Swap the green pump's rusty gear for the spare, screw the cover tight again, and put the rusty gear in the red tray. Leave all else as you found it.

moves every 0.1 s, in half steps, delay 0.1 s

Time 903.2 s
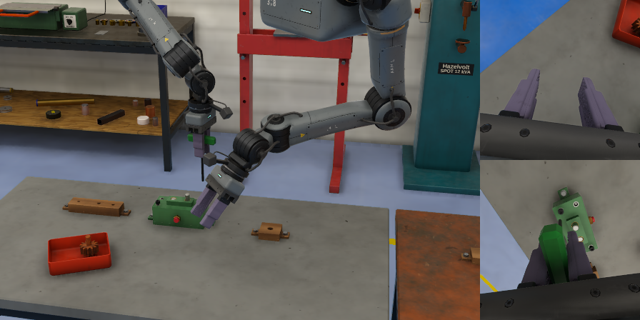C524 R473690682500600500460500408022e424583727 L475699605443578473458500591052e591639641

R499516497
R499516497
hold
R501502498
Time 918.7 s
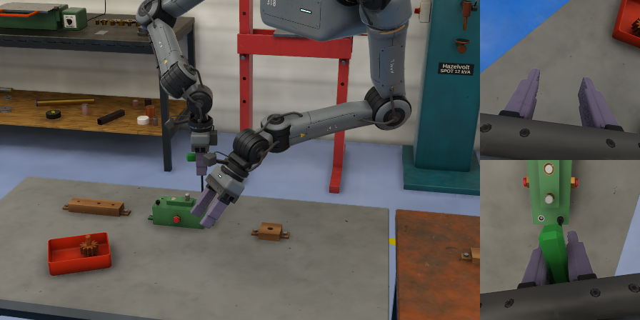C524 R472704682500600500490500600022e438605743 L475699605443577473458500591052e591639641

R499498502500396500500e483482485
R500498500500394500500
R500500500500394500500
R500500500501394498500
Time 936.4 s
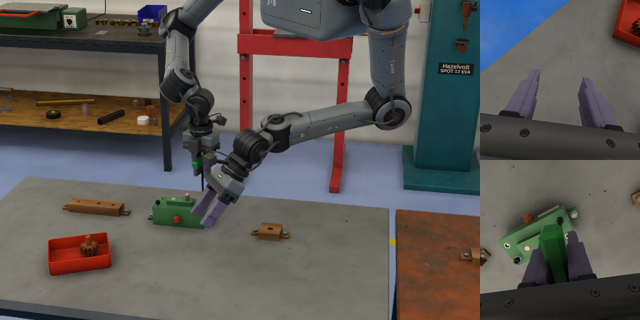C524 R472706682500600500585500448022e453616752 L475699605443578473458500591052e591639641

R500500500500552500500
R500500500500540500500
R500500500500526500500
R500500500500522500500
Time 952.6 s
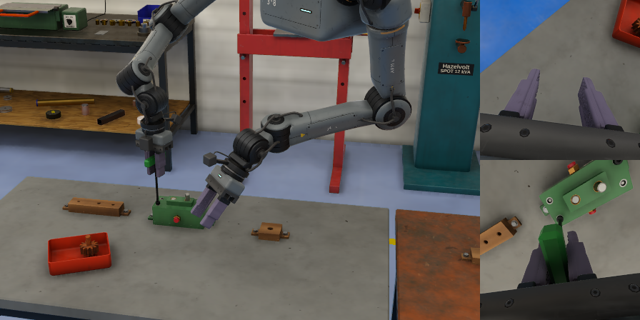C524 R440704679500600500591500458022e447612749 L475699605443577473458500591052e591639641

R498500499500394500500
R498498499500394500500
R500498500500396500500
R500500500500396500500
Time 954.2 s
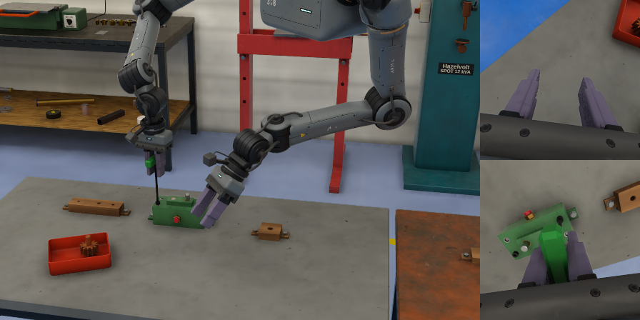C524 R440704679500600500405500531022e436600745 L475699605443577473458500591052e591639641

R500498500500394500500
R500500500501394498500e486482489
R500500500501398498500
R500498500500418500500
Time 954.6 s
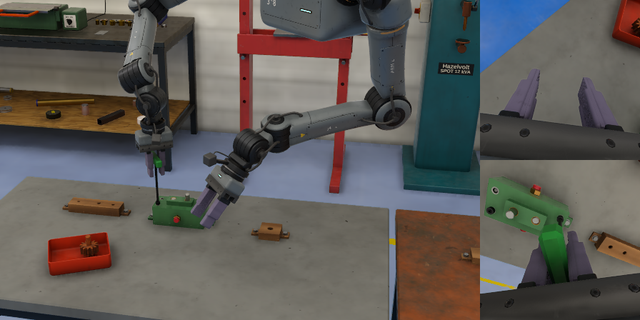C524 R440704679500600500412500452022e433596743 L475700605443577473458500591052e591639641

R502500501500440500500
R500504500500468500500
R499506497
R500506500
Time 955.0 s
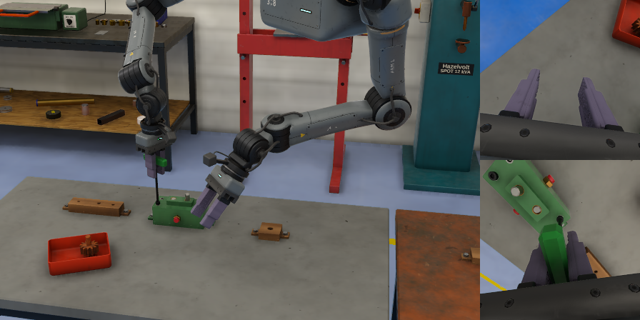C524 R440704679500600500436500423022e432595741 L475699605443577473458500591052e591639641

R500506500500500500500
R500504500
hold
hold
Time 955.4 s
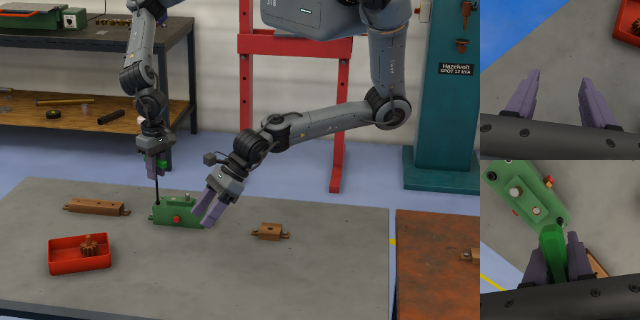C524 R440706679500600500436500423022e432595741 L475699605443577473458500591052e591639641

R500500500500522500500
R500500500500550500500
R500498500500576500500
R500498500500596500500
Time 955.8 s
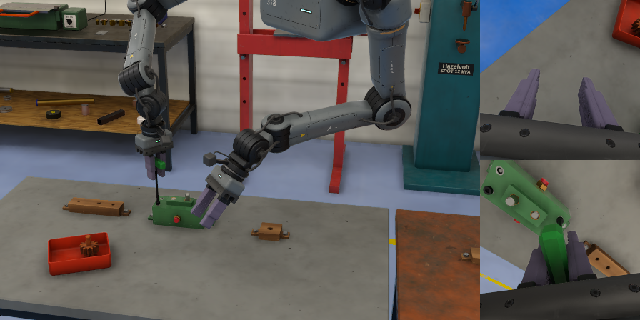C524 R440706679500600501418500443022e433596741 L475699605443577473458500591052e591639641

R500500500500604500500
R500500500500604500500
R500500500500606500500
R500500500500606500500
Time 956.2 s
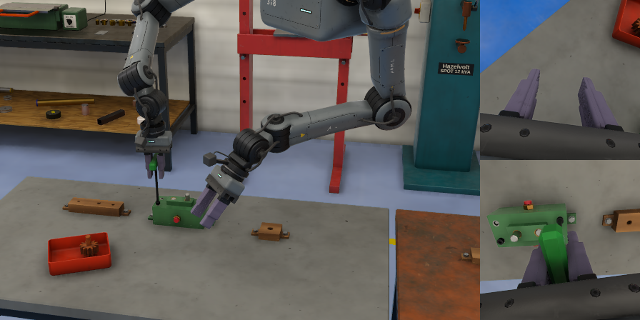C524 R440706679500600501402500518022e435599743 L475699605443577473458500591052e591639641

R500500500500606500500
R500500500500606500500
R500500500500606500500e508508507
R500500500500606500500
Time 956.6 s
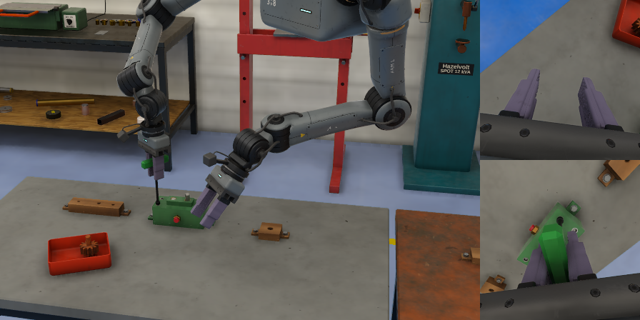C524 R440706679500600500446500584022e438603745 L475699605443578473458500591052e591639641

R500500500500606500500
R500500500500606500500
R500500500500606500500
R500500500500606500500
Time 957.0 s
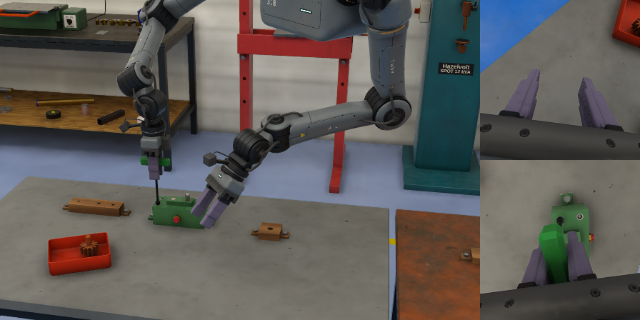C524 R440706679500600500525500597022e440605747 L475699605443578473458500591052e591639641

R500500500500606500500
R500500500500606500500
R500500500500606500500
R500500500500606500500
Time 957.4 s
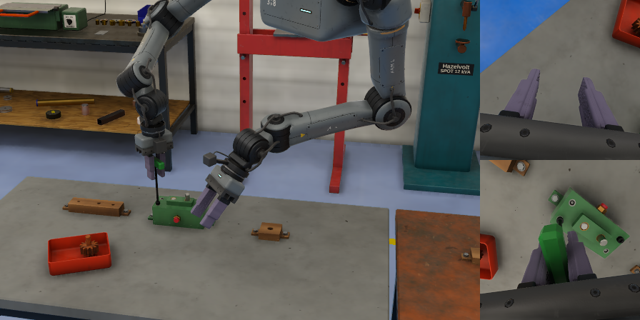C524 R440706679500600500588500548022e443609748 L475699605443578473458500591052e591639641

R500500500500606500500
R500500500500606500500e511510504
R500500500500606500500
R500500500500606500500
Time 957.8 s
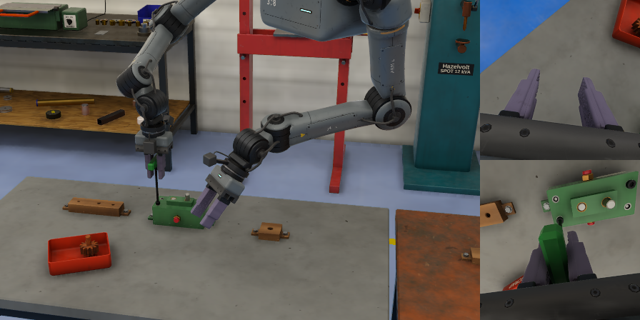C524 R440706679500600500595500469022e447612749 L475699605443578473458500591052e591639641

R500500500500606500500
R500500500500602500500
R500500500500584500500
R500498500500560500500
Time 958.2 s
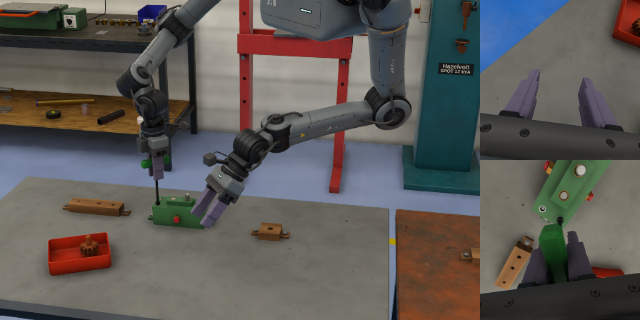C524 R440706679500600500546500411022e450616749 L475699605443578473458500591052e591639641

R500494500500532500500
R500490500500506500500
R500490500500478500500
R500494500500452500500
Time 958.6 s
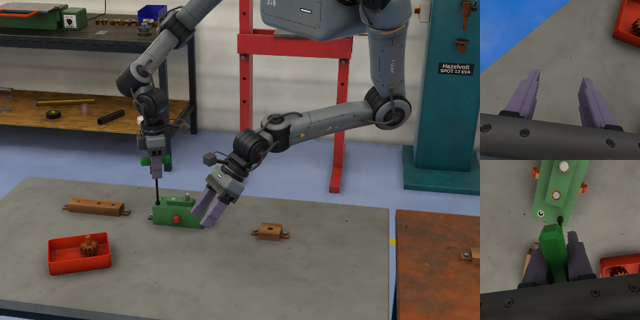C524 R440705679500600500530500404022e452617749 L475699605443577473458500591052e591639641

R500496500500424500500
R500498500500404500500
R497500501500398500500
R500500500500396500500
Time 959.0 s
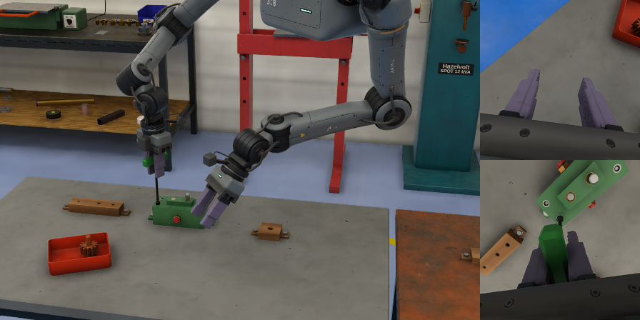C524 R440704679500600500579500439022e449614749 L475699605443577473458500591052e591639641

R500498500500394500500
R500498500500394500500
R497500501500394500500e480480498
R498500499500394500500
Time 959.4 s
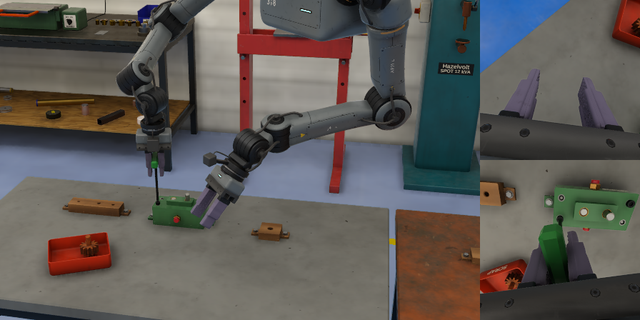C524 R440704679500600500599500516022e446611749 L475699605443577473458500591052e591639641

R500498500500394500500
R500498500500394500500
R500500500500394500500
R498500499500394500500
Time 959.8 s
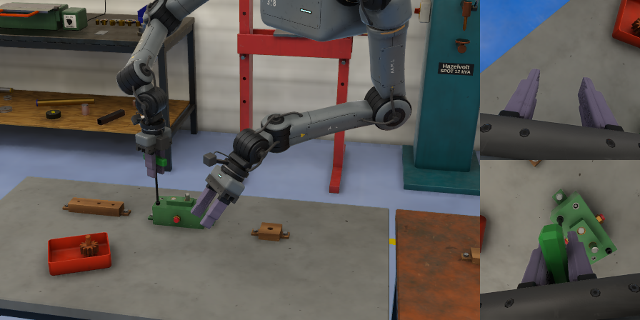C524 R439704679500600500556500583022e442607748 L475699605443577473458500591052e591639641

R500500500500394500500
R500498500500396500500
R501498498500394500500
R501500498500394500500
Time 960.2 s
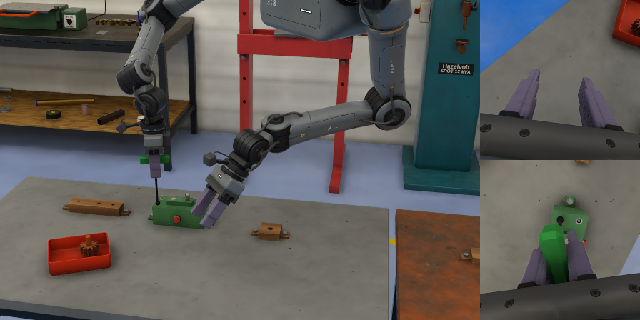C524 R439704679500600500478500598022e440604747 L475699605443577473458500591052e591639641

R500500500500394500500
R500498500500394500500
R500498500500394500500e486482492
R500500500500394500500
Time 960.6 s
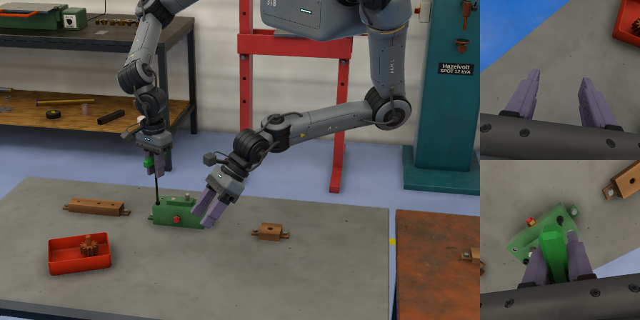C524 R440704679500600500414500551022e437602745 L475699605443577473458500591052e591639641

R500500500500396500500
R502498501501396498500
R500498500500394500500
R498500499500398500500
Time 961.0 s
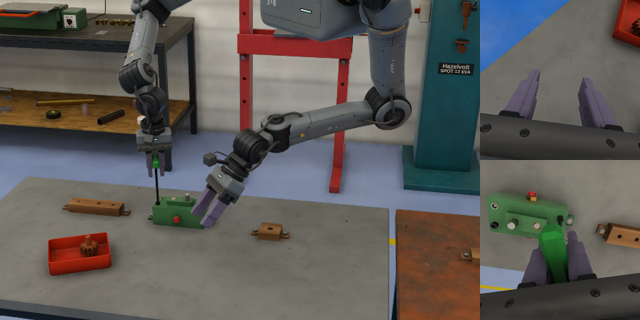C524 R440704679500600500404500473022e435598744 L475699605443577473458500591052e591639641

R500500500500416500500
R500500500500440500500
R499502502500468500500
R500506500
